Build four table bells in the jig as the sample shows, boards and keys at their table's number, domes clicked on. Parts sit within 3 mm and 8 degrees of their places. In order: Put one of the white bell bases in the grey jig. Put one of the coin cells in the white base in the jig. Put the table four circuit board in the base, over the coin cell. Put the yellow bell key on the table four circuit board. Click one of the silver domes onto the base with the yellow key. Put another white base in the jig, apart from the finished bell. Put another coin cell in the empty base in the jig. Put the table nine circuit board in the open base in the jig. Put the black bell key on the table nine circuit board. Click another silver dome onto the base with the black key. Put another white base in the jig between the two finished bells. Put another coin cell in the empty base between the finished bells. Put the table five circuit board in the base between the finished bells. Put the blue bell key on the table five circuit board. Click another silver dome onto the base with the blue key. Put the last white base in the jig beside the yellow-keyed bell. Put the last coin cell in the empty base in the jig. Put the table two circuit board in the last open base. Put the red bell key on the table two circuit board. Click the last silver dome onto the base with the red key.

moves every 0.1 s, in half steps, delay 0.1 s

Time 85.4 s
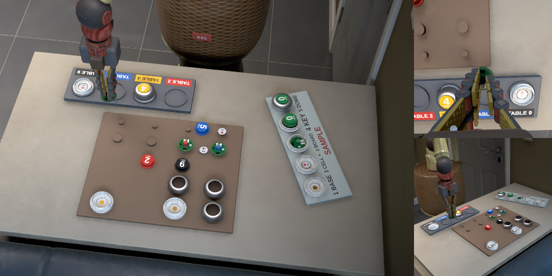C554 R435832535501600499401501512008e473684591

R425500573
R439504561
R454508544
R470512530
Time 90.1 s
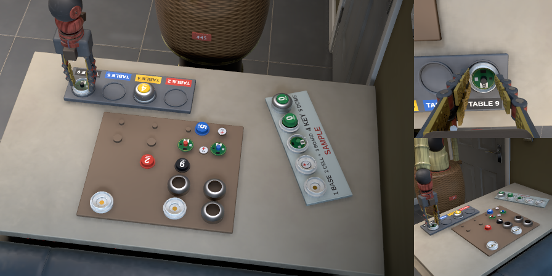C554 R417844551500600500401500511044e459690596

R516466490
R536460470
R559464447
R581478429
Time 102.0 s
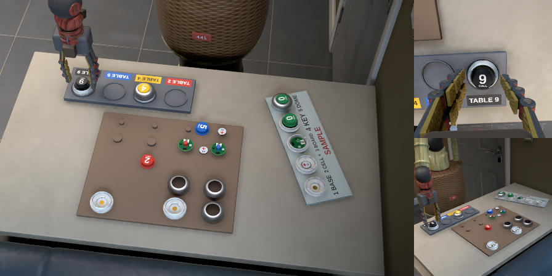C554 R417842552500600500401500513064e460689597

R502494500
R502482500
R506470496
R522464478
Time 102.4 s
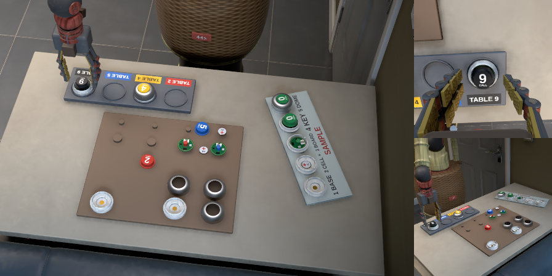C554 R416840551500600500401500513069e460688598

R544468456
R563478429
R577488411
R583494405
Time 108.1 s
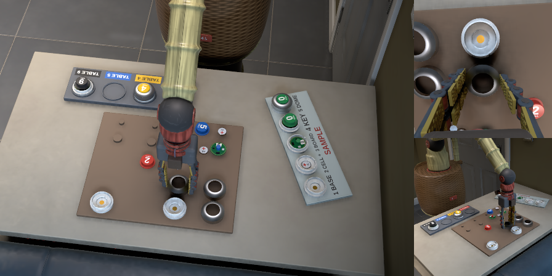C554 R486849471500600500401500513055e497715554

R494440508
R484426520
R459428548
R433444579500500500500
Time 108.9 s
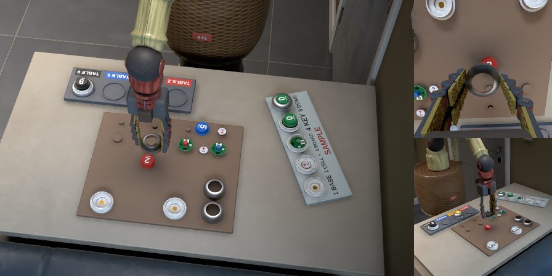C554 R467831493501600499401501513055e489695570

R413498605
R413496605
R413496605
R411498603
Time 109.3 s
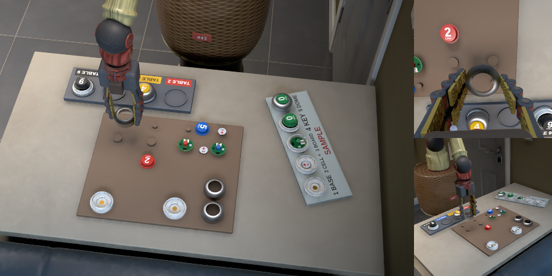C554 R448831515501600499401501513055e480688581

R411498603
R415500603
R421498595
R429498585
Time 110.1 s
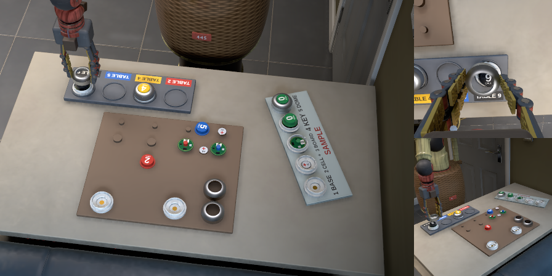C554 R418833549500600499401500513055e464684599

R492512514
R498508504
hold
R502498502
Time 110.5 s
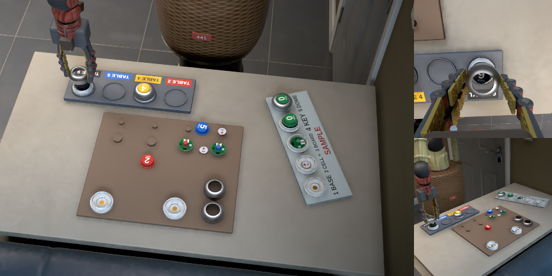C554 R416836552500600500401500513055e462685600

R502496502
hold
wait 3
R506496500
hold
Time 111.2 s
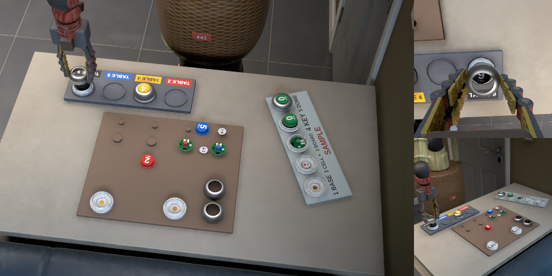C554 R416836552500600500401500513055e462685600

hold
hold
R502504502
R502512502
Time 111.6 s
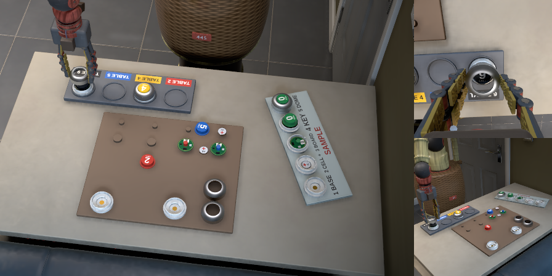C554 R416836552500600500401500513055e462685600

R504522502
R502524502
R504524502
R502522502
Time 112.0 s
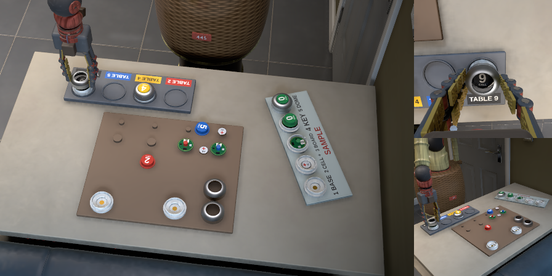C554 R416841552500600500401500513055e460688598

R502516502
R502510502
R502504500
R502504500
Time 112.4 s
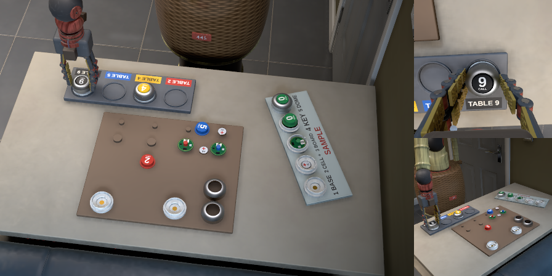C554 R416845552500600500401500513055e459690596

R502504502
R502508502
R502510502
R504514502
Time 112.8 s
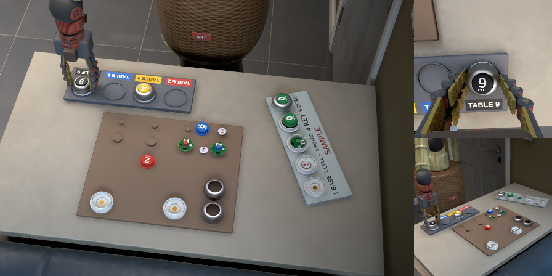C554 R416845552500600500401500513055e458691596

R504518504
R504520504
R504520504
R504518502
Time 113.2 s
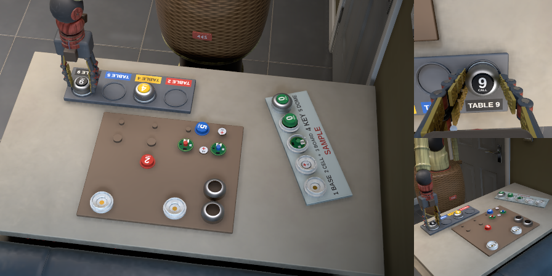C554 R417846552500600500401500513055e458692595

R502512502
R502504502
hold
hold
R502496502
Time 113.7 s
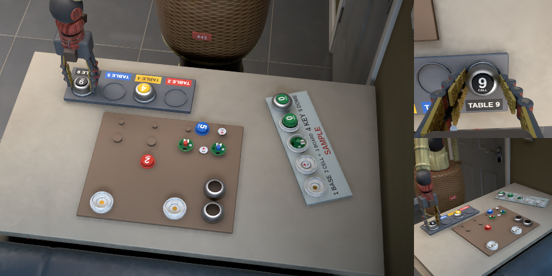C554 R417846552500600500401500513055e458692596

hold
hold
hold
R502496502
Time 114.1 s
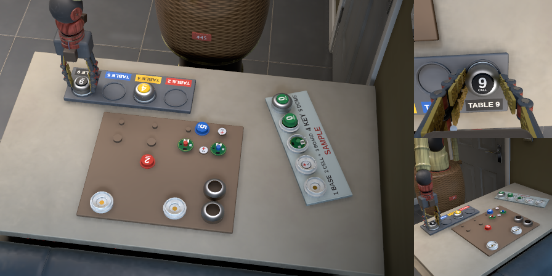C554 R417846552500600500401500513055e458691596

hold
hold
hold
R502496502500500500511
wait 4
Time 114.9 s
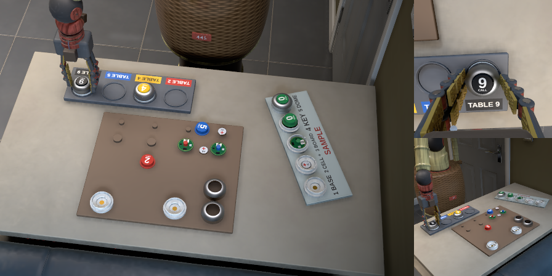C554 R416846552500600500401500513061e458691596

hold
hold
R502490502
R502480500
R504464488
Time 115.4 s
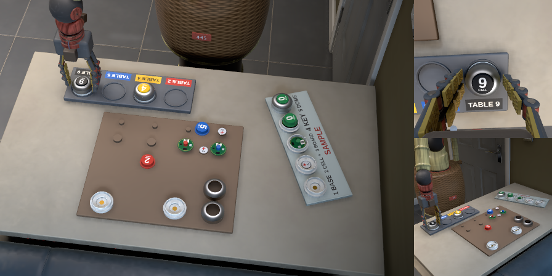C554 R417845552500600500401500513067e459691596

R510450470
R517454436
R525472400
R531490376
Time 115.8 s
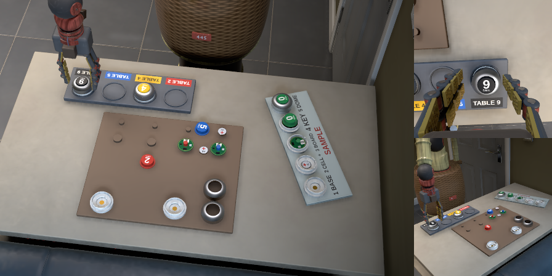C554 R418837545500600500401500513066e462687596

R531496370
R531496372
R531496374
R531496374
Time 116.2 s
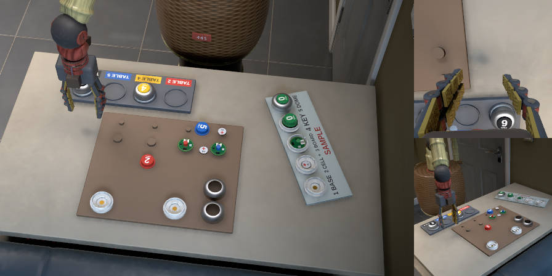C554 R424836518500600501401500513066e466694582

R531496374
R531496372
R533496372
R531498380
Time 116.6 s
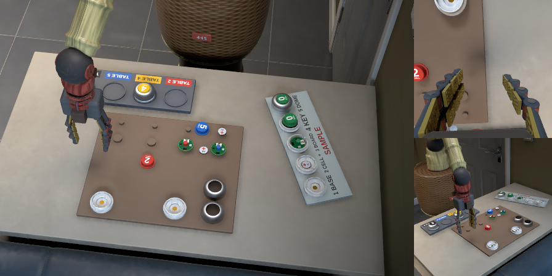C554 R431836491500600501401500513066e469706568

R527498390
R521500408
R517502424
R513508446
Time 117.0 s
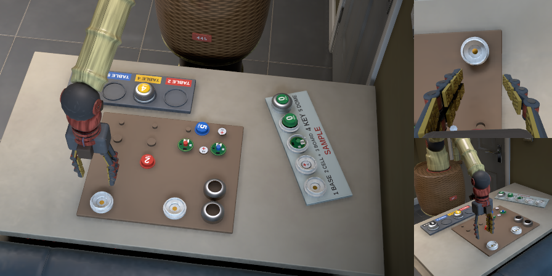C554 R436836467500600501401500513066e472721555

R510512466
R504514484
R502510496
R500506502
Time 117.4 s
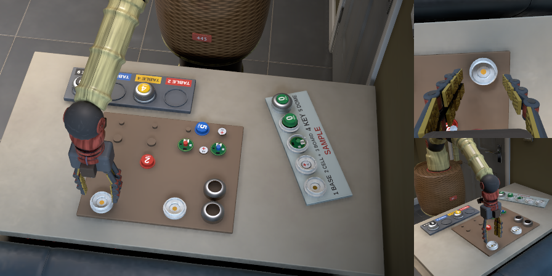C554 R438839458500600501401500513066e473730550

hold
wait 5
R500496504
hold
hold
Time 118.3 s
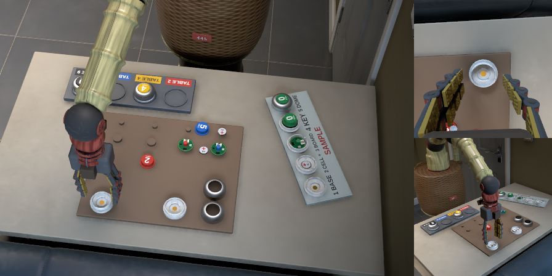C554 R438840458500600500401500513066e472731550

R502498504500500500494
R502502504
R500508504
R500516504
R500520504
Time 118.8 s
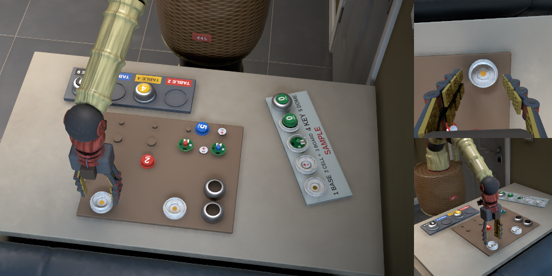C554 R438842458500600500401500513066e472731550

R500518504
R500514504
R502510504
R502506504
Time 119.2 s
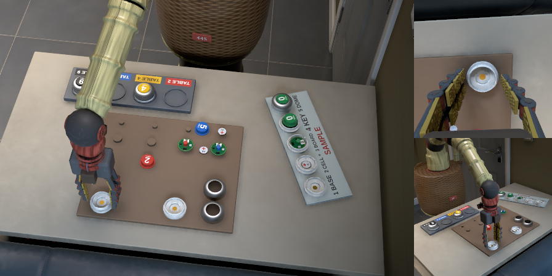C554 R438846459500600500401500513060e472734549

R502502502
hold
hold
hold
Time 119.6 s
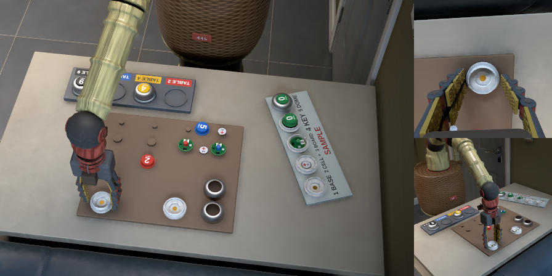C554 R438848459500600500401500513060e472735549

R500496504500500500480
hold
hold
R502496502
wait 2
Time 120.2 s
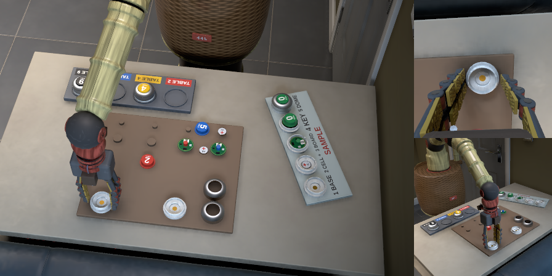C554 R438847459500600500401500513057e472735549

hold
hold
hold
R500496504498500500492
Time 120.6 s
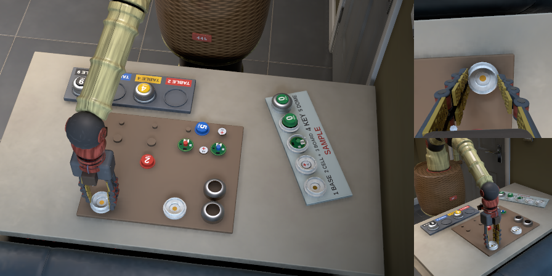C554 R438847459500600500401500513048e472735549

R500494504
R500482502
R502466504
R502444514
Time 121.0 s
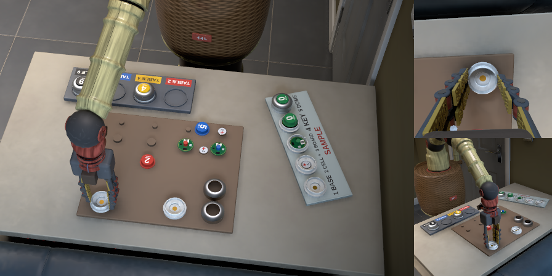C554 R438847459500600500401500513047e472734550

R502432532
R501440564
R501460598502500500500
R501480620
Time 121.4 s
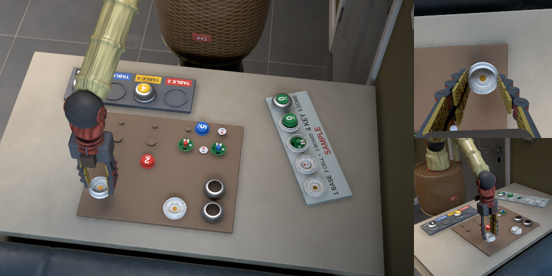C554 R438835465500600499401500513047e473720555

R503488628
R503496632
R503496630
R501496630
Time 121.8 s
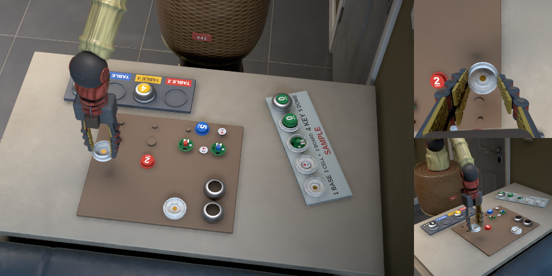C554 R438833491500600499401500513047e473701569

R501498630
R501498632
R503496630
R503496622
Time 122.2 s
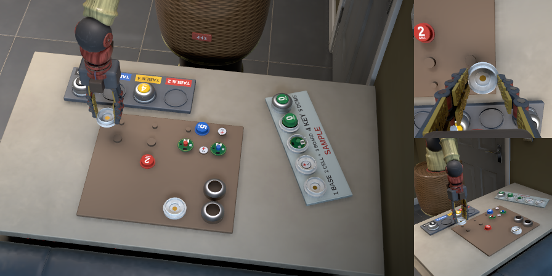C554 R438833518500600499401500513047e474689584

R503498610
R501502592
R501504574
R501508554
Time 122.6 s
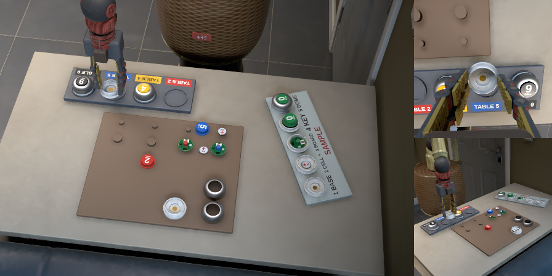C554 R439833541500600499401500513047e474682596

R502510534
R502512520
R500510508
R500504502
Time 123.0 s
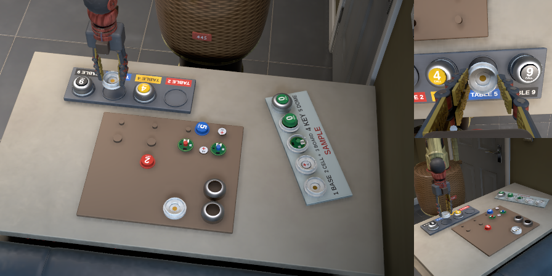C554 R439836549500600500401500513047e473681599

R502500500
hold
hold
hold
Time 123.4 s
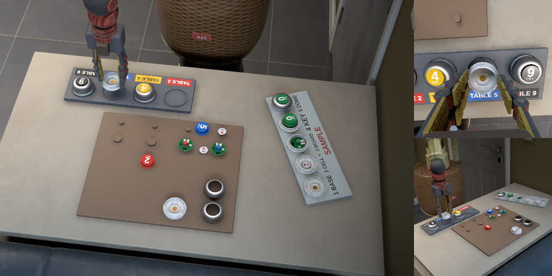C554 R438837549500600500401500513047e473682598

hold
hold
hold
R502496500
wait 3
R500504502
R500512502
R502518502
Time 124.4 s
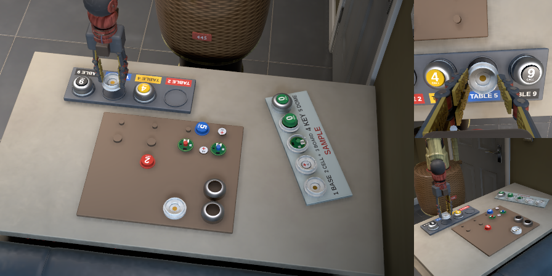C554 R438838549500600500401500513047e473682598

R502522500
R502522500
R502520502
R502514502
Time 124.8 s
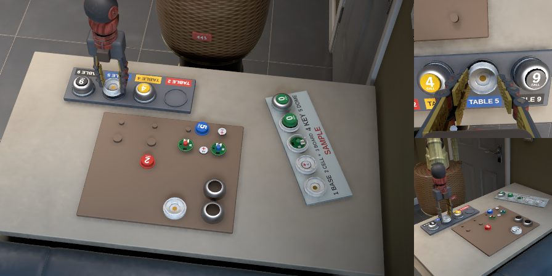C554 R438843549500600500401500513047e471686595

R502510502
R502506502
R502502502
R500500502
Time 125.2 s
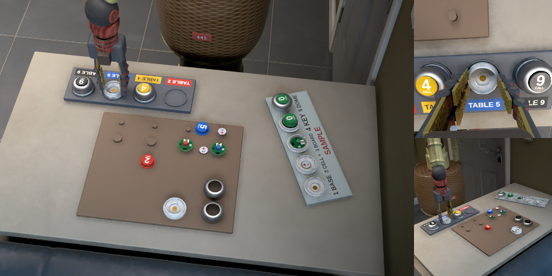C554 R439846549500600500401500513047e470687594

hold
R502498502
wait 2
R502498502500500500510
R502498502500500500509
hold
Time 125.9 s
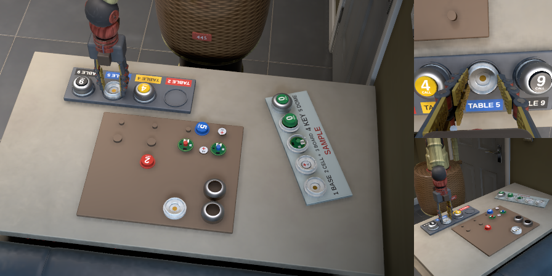C554 R439846549500600500401500513047e470688594

hold
hold
hold
R500488500
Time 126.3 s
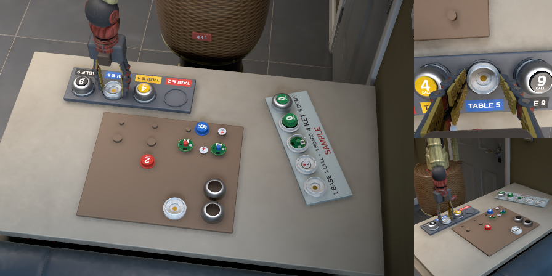C554 R439846549500600500401500513057e470688594

R500476500500502500500
R512462492500510500500
R532452480500522500500
R558454459500532500500
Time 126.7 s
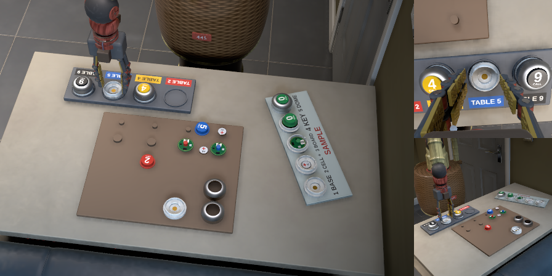C554 R440841548500600500402500518057e472685595

R583470437500542500500
R597486423500550500500
R601494421500556500500
R603498423500562500500
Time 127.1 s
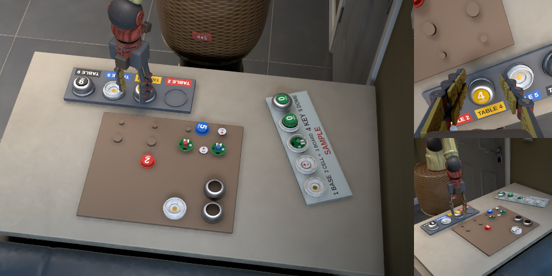C554 R457836534499600500412499548057e482682592

R603498423498566498500
R601496421498566498500
R601496421498566498500
R597498425498566498500
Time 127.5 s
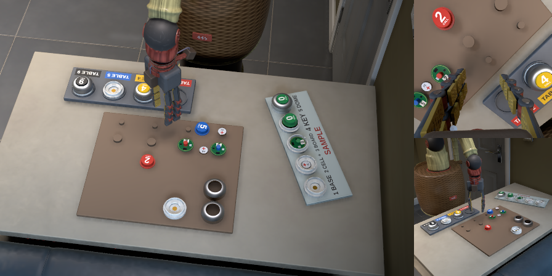C554 R478836518499600501444499583057e493685583

R589500433498562498500
R575502441498556498500
R561504451498552498500
R544508466498544498500
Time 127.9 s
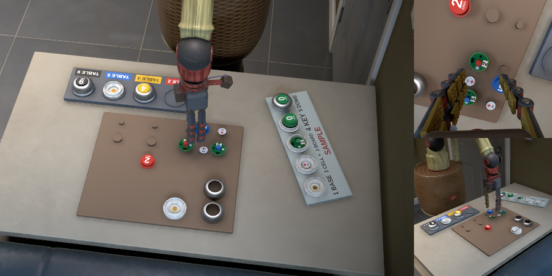C554 R497837504499600501484499599057e502689575

R528512478498532500500
R514514488498520500500
R504512498
R500506502500502498500
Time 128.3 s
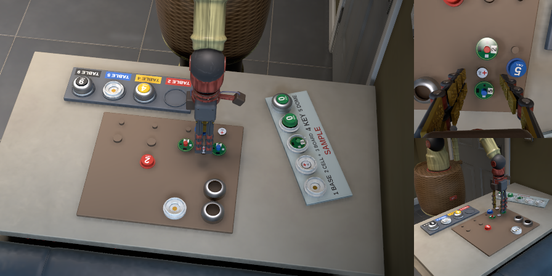C554 R502840499499600500505500600057e506693571

hold
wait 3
R498498502
R496498502
hold
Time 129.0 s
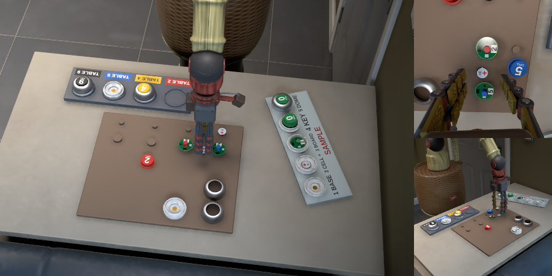C554 R502841499500600500505500600057e506694571

R496496502
hold
hold
R500504502498500500478
R500514502
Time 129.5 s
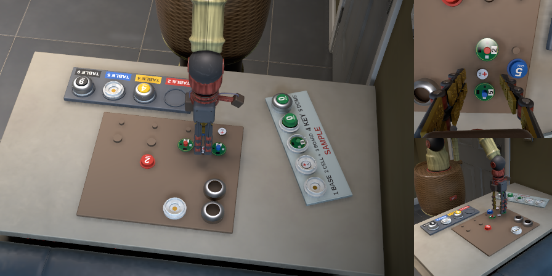C554 R502841499500600500505500600057e505694570

R500524504500500500500
R498526502
R498524502
R498520502
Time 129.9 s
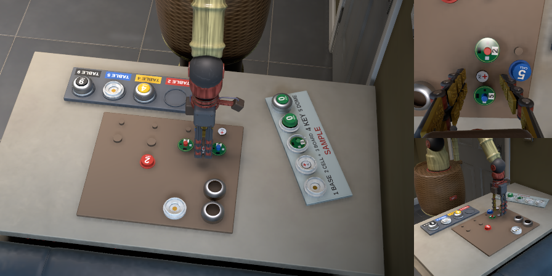C554 R502845499500600500505500600055e505697568

R500514504
R500508502
R498504502
hold
